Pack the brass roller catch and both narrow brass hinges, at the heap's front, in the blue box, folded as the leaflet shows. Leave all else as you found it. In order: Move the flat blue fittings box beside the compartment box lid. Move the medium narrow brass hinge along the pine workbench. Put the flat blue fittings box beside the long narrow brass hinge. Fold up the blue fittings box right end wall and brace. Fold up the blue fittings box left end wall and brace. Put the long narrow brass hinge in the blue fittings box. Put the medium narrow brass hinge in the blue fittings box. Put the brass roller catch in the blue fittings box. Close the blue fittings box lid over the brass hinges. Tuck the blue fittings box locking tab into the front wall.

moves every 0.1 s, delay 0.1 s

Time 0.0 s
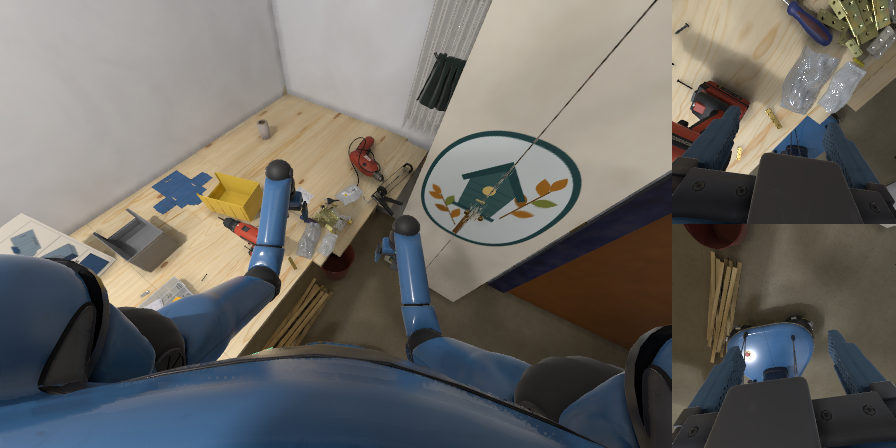C557 R551699339500600500599500490094e554652260 L458675371500600500600500490094e451642295

hold
B502499498
B508496493
B516493487
B523490482
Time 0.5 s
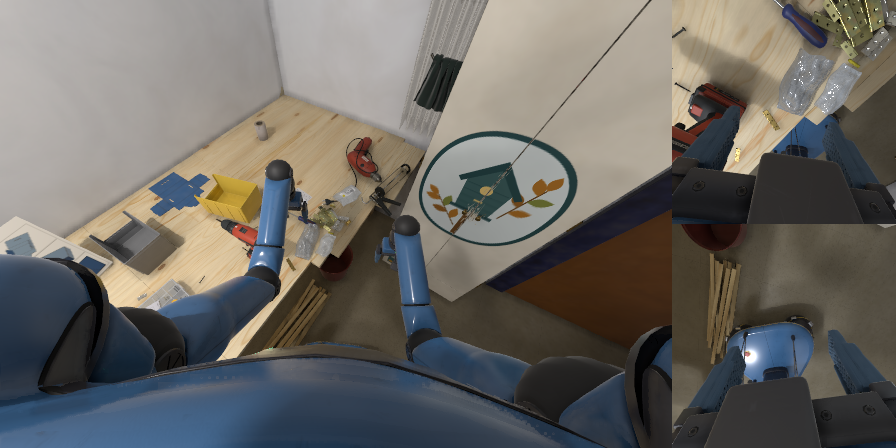C556 R552699339500600500600500490094e554652260 L458675371500600500600500490094e451642295

B526488479
B528487478
B526488479
B522490482
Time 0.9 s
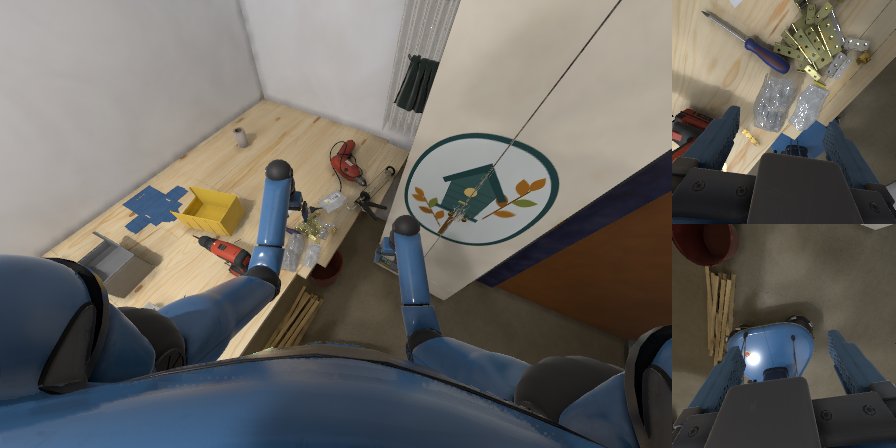C557 R551700338500600500600500490094e552652257 L458675370500600500600500490094e449642292

B516493486
B509496492
hold
hold
